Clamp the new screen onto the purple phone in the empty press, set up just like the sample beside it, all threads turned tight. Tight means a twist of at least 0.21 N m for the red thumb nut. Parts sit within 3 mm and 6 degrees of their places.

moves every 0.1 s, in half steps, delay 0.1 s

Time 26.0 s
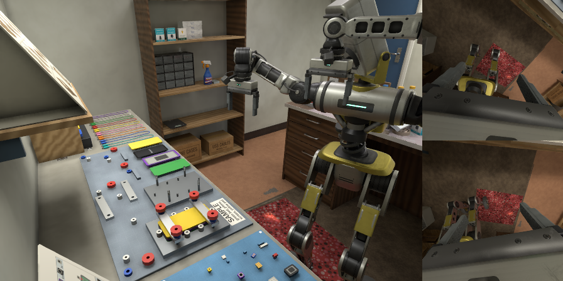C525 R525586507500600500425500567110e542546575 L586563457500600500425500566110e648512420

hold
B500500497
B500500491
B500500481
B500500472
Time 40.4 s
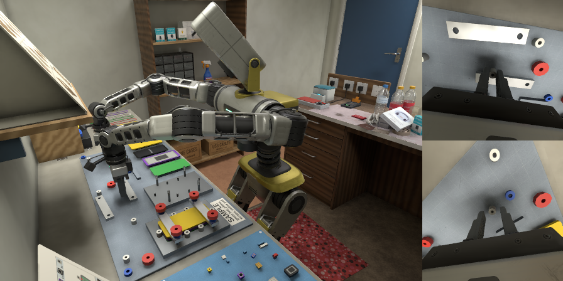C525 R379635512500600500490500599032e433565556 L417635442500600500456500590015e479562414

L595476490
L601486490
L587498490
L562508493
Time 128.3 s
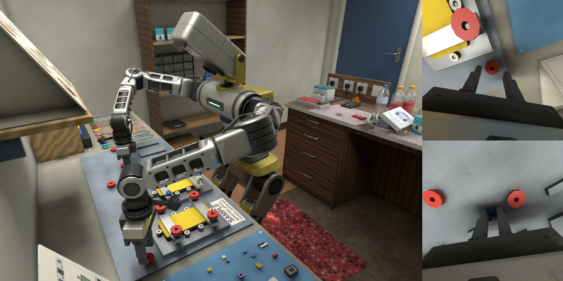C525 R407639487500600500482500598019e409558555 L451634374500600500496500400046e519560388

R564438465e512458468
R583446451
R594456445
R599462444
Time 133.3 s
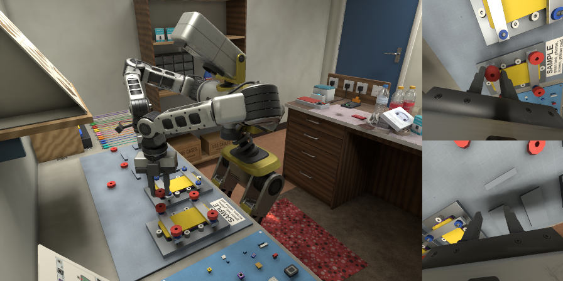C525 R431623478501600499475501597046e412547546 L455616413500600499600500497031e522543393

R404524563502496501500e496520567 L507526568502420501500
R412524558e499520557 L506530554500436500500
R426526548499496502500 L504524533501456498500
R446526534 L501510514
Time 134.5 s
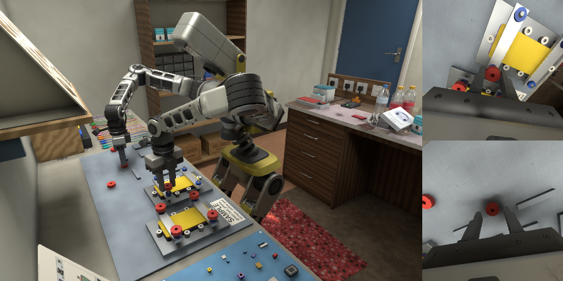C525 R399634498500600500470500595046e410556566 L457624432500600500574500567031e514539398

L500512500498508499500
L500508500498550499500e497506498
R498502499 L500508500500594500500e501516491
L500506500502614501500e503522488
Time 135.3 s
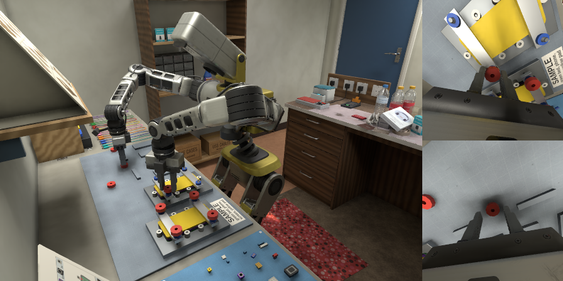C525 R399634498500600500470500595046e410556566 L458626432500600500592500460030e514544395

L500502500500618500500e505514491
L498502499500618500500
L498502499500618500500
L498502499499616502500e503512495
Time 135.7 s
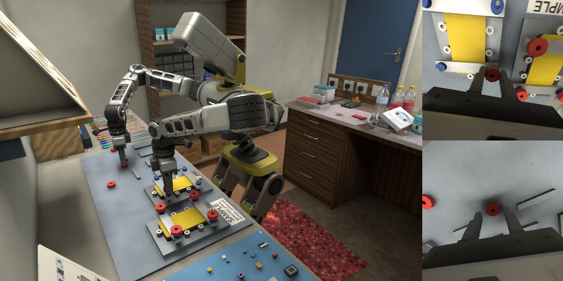C525 R399634498500600500470500595046e410556566 L458626431501600500526500403030e514548393

L498502499499616502500
L498502499500618500500
L498502499500618500500e500512496
L498502499500618500500
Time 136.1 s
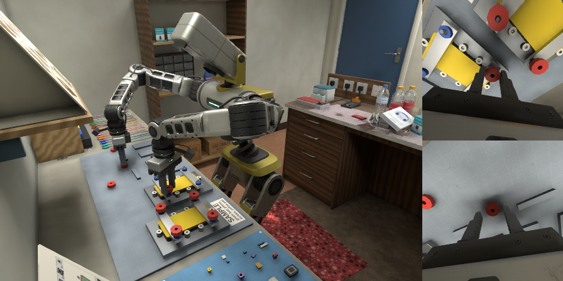C525 R399634498500600500470500595046e410556566 L458626431500600500441500419030e515552392

L498502499500618500500
L498502499499618502500e499510497
L498502499499618502500
L497502501500618500500
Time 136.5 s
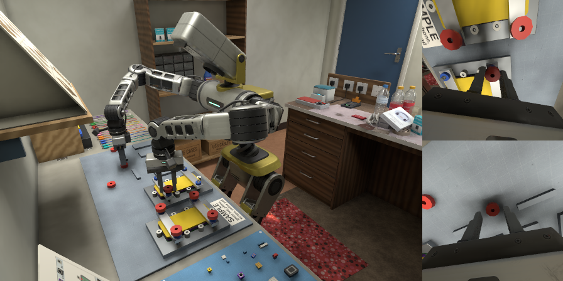C525 R399634498500600500470500595046e410556566 L457626431500600500400500495030e515554391

L497502501500618500500
L499502502499618502500e501508498
L500502500500616500500
L500502500500616500500
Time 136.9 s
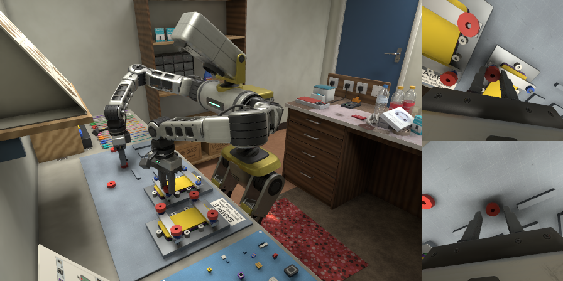C525 R399634498500600500470500595046e410556566 L457626431500600500434500575030e515556390

L500502500500618500500e498506499
L500502500498618499500
L500502500497610501500
L500502500500568500500
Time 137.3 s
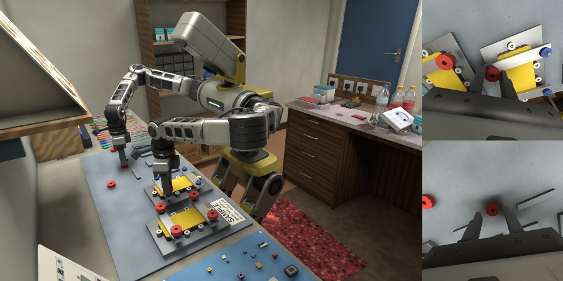C525 R399634498500600500470500595046e410556566 L457626431500600500516500599030e515558390

L500500500500524500500
hold
hold
L501500498500450500510
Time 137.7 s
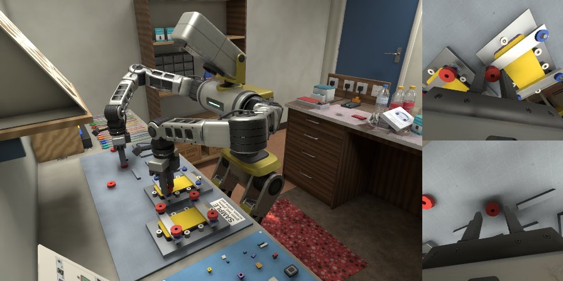C525 R399634498500600500470500595046e410556566 L457626432500600500535500594030e515559390

L503500499500400500509e501488503
L503502499500384500500
L500500500500384500500
L500500500500384500500e498490503
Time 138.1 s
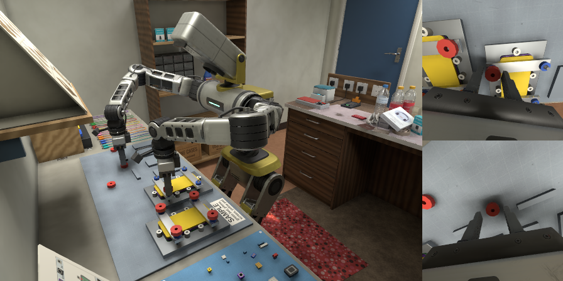C525 R399634498500600500470500595046e410556566 L458626431500600500467500594039e515558390

L500500500500384500500
L499500502502384501500
L500500500502384501500e501488503
L501500498500384500500
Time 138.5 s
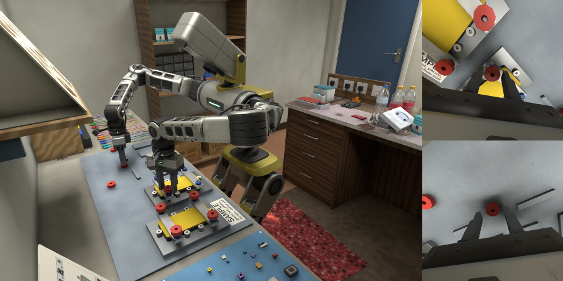C525 R399634498500600500470500595046e410556566 L457626431500600500406500534039e515556390

L500500500500384500500
L500500500502384501500e500488504
L500500500502384501500
L499498502500384500500
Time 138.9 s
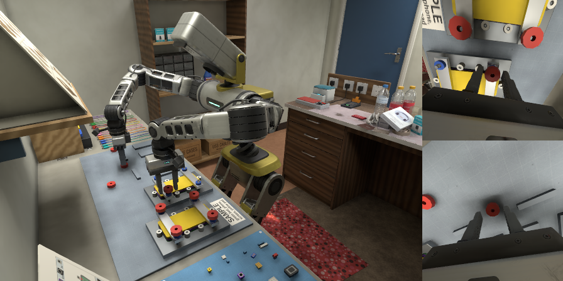C525 R399634498500600500470500595046e410556566 L457626431500600500414500449039e515553391

L500500500500384500500e496486507
L500500500500384500500
L500500500502384501500
L500500500502384501500e499486506
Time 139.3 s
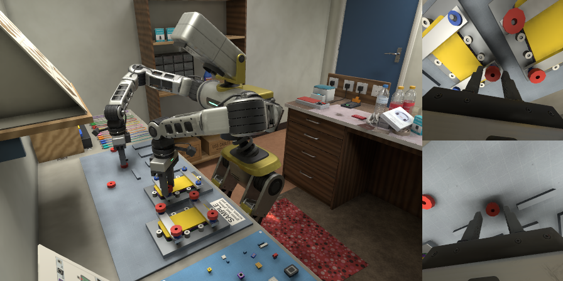C525 R399634498500600500470500595046e410556566 L457626431500600500485500401039e514550392

L500500500500384500500
L500500500500384500500
L500500500500384500500e499484506
L500500500500384500500
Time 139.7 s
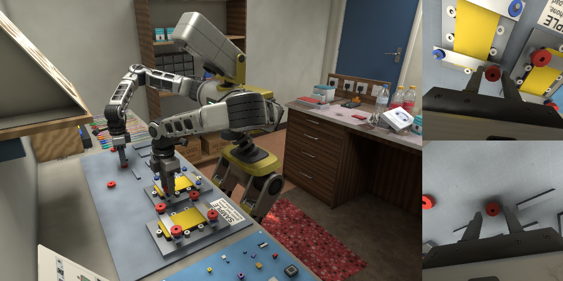C525 R399634498500600500470500595046e410556566 L457626431500600500567500426039e514548393

L500500500502384501500
L500500500502384501500e498480511
L500500500501384498500
L500500500500384500500
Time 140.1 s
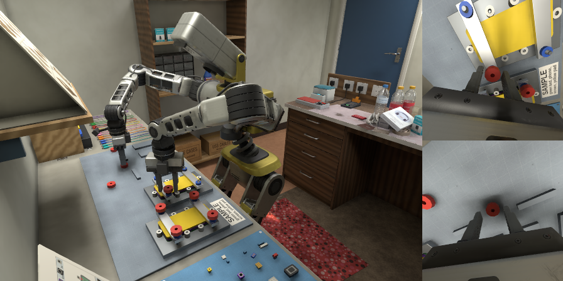C525 R399634498500600500470500595046e410556566 L457626431500600500600500494039e514544395

L500500500500392500500
L500500500500434500500
L500500500500486500485
L500500500500546500500
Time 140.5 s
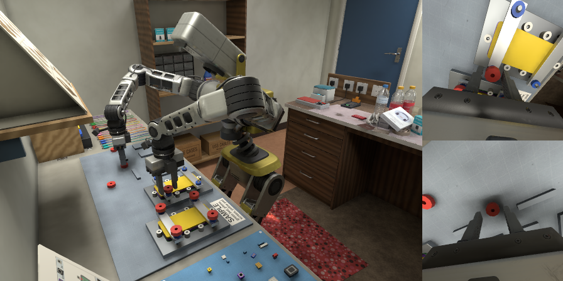C525 R399634498500600500470500595046e410556566 L457626431500600500579500562034e513540397

L500500500500594500500e502512492
L500500500500614500500
L500500500500618500492
L500500500500618500500
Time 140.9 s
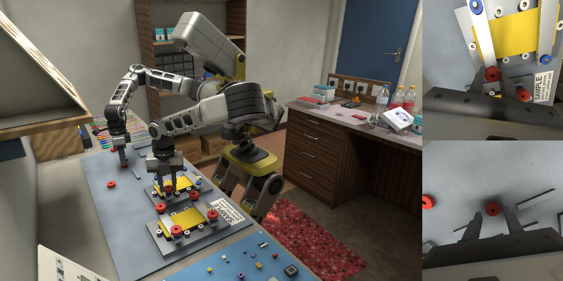C525 R399634498500600500470500595046e410556566 L457626432500600500600500497030e514543396

L500500500498618499500
L500500500498618499500e500512496
L500500500500618500500
L500500500500618500500
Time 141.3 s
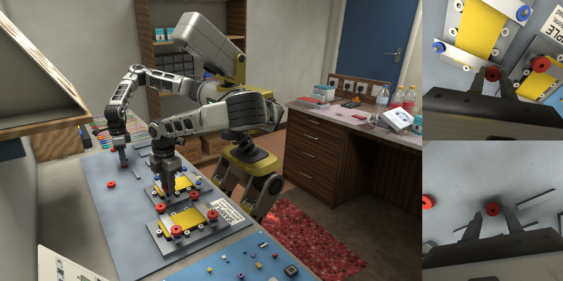C525 R399634498500600500470500595046e410556566 L458626431500600500560500420029e514547394

L498500499500618500500e501512494
L498500499500616500500
L500500500499616502500
L500500500499618502500e502510497
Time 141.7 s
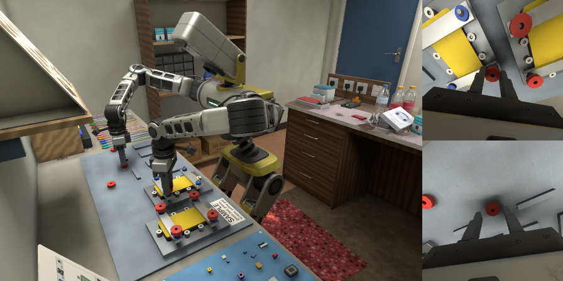C525 R399634498500600500470500595046e410556566 L458626431500600500476500403029e514550392

L500500500500618500500
L499500502500618500500
L499500502500618500500
L499500502500618500500e502506497
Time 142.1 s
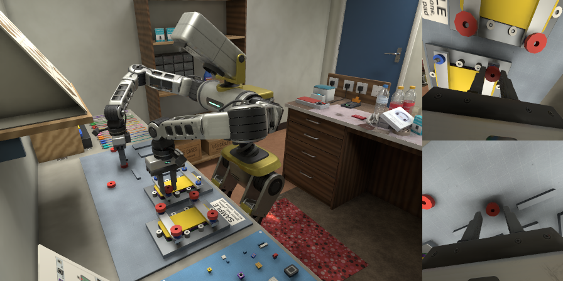C525 R399634498500600500470500595046e410556566 L458626431500600500409500458029e515553391

L500500500500618500500
L500500500500618500500
L500500500500616500500e502508497
L500500500499616502500
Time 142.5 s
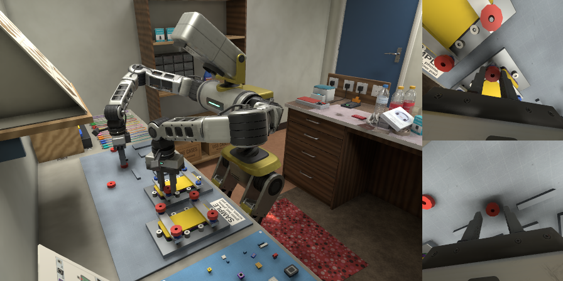C525 R399634498500600500470500595046e410556566 L457626431500600500411500545029e515556390

L500500500499618502500
L500500500498618499500e498506499
L500500500498618499500
L500500500498618499500
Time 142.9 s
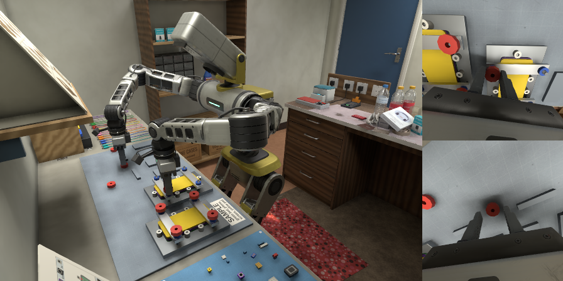C525 R399634498500600500470500595046e410556566 L457626431500600500479500598029e515558390

L500500500498610499500
L500500500500568500500e500500500
hold
L500500500500504500500
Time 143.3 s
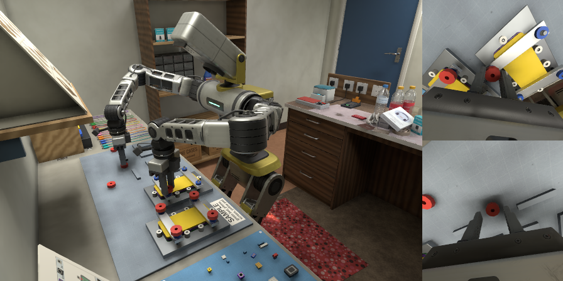C525 R399634498500600500470500595046e410556566 L457626431500600500541500591029e515559390

hold
hold
L500500500500450500510
L500500500500400500500
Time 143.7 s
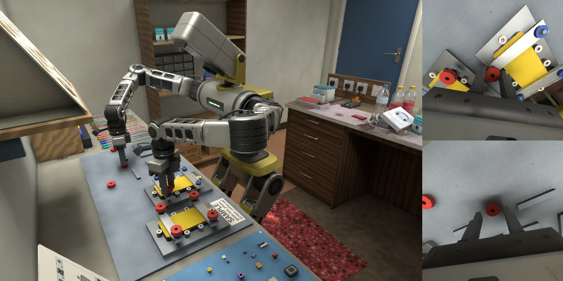C525 R399634498500600500470500595046e410556566 L457626431500600500541500591029e515559390

L500500500500384500500e502490501
L500500500500384500500
L500500500500382500500
L500500500500382500500e501486503
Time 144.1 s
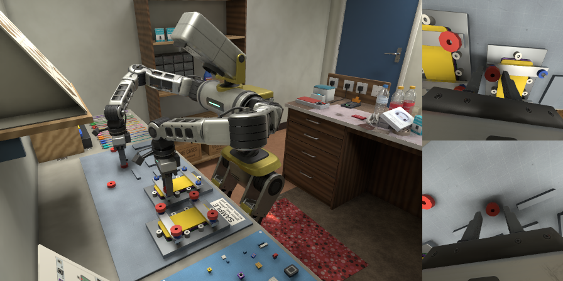C525 R399634498500600500470500595046e410556566 L457626431500600500452500588039e515558390

L500500500502382501500
L500498500502382501500
L500500500500384500500
L500500500500384500500e497486505
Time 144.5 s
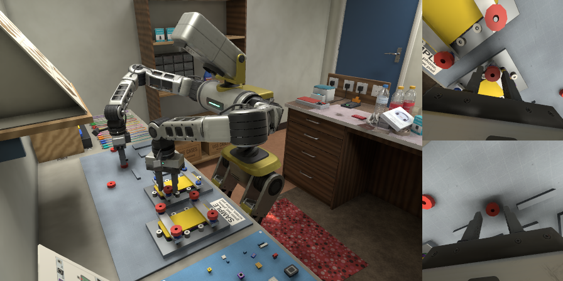C525 R399634498500600500470500595046e410556566 L457626431500600500402500517039e515556391

R500500500 L500500500500382500500
L500500500502382501500
L500500500502382501500e500488504
L500500500500382500500
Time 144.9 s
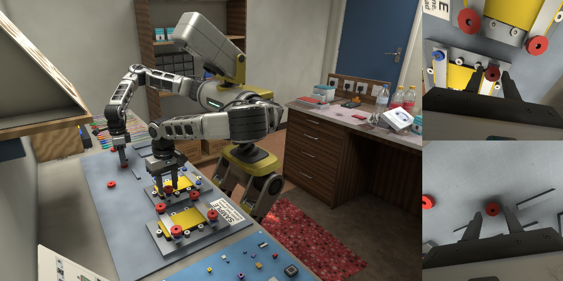C525 R399634498500600500470500595046e410556566 L457626431500600500425500434039e515554391

L500500500500384500500
L500500500500384500500e500486504
L500500500500382500500
L500500500500382500500
